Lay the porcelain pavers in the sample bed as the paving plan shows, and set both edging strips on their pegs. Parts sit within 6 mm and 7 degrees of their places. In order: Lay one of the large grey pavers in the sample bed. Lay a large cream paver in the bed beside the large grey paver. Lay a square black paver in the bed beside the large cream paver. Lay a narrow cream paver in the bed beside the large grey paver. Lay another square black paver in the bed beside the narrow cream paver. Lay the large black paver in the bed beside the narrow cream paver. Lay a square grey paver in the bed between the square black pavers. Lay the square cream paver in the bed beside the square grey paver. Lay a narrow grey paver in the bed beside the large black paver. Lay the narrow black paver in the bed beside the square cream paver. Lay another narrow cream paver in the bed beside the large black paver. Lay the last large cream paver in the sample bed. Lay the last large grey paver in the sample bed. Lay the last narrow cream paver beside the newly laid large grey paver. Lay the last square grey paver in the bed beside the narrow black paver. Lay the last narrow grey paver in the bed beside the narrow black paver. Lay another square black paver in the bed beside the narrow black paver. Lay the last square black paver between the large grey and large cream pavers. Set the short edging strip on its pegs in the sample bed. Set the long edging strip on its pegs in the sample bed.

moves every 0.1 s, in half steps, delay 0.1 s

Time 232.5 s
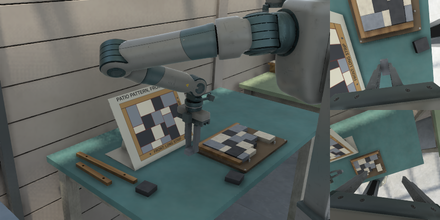C522 R626565640500600500594500534128e709512647 L533662560500600500569500428027e466561521

L636502549500496500500e571568654
L636500549e583566648
L636502549501496498500e593562638
L636502549e602560629
L636502549501496498500e613556622
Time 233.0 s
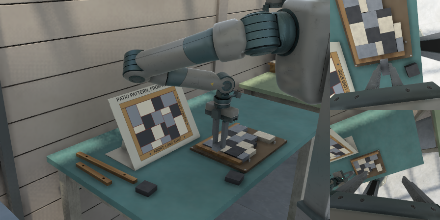C522 R626565640500600500594500534128e709511647 L561663571500600500571500429027e481576553

L636502547e618550613
L634500548e621542603
L632502548503498499500e622538591
L627506544503496499500
L615510541
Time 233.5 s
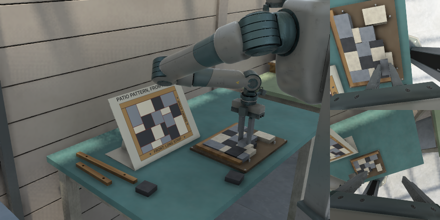C522 R626565640500600500594500534128e709512647 L590664582500600500572500431027e506587577

L589516530
L560520521
L531516510
hold
L501502498500500500500
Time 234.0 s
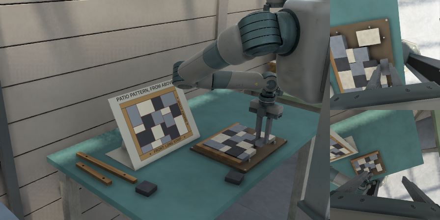C522 R627565640500600500594500534128e709512647 L608668588500600500573500432027e523593585

hold
hold
hold
hold
hold
hold
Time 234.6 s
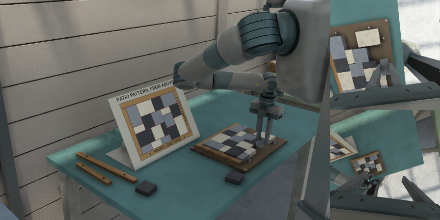C522 R626565640500600500594500534128e709512647 L608668588500600500573500432027e524593585

L495498496
hold
hold
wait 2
L501512498
L500526500
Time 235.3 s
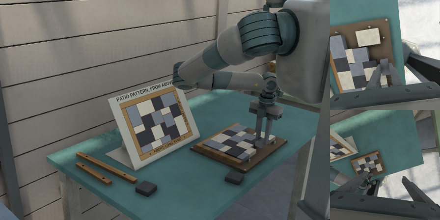C522 R626565640500600500594500534128e709512647 L607668588500600500573500432027e523593585

L499536497
L495534494
L495526494
L497520495
hold
